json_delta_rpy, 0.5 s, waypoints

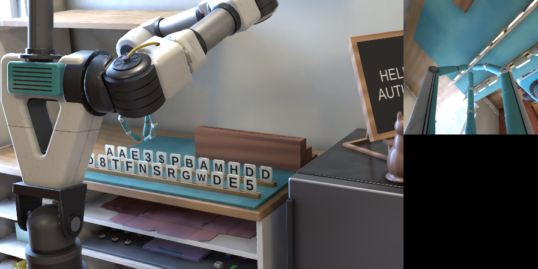R 515 81 106, 31 18 -93, -93 -13 -33, 13, tips 0 -13 198, 11 6 198, -11 6 198. Base. Camera -1032 -938 615, 85 46 -27, 46 -89 -5

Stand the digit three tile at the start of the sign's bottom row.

{"arm": {"position": {"x": 9.9, "y": -6.1, "z": -20.0}, "rotation": {"roll": 3.9, "pitch": 1.5, "yaw": -10.3}, "grip": 0.12, "thumb": {"thumb_x": 0.0, "thumb_y": -4.6, "thumb_z": 1.7}, "index": {"index_x": 4.0, "index_y": 2.2, "index_z": 1.7}, "middle": {"middle_x": -4.0, "middle_y": 2.2, "middle_z": 1.7}}, "base": {"forward": 0.0, "left": 0.5, "turn_left": 0.0}}
